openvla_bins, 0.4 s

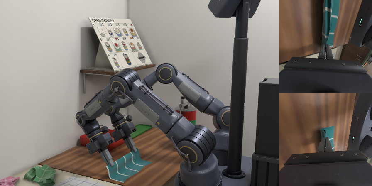R -28 268 1678, 47 87 -11, 74 -46 -49, 2. L -123 299 1509, 47 87 -11, 73 -46 -50, 2. Base. Camera 625, 1 -98 -18

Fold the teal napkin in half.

113 142 139 120 130 115 1 113 142 139 120 131 114 0 128 128 128
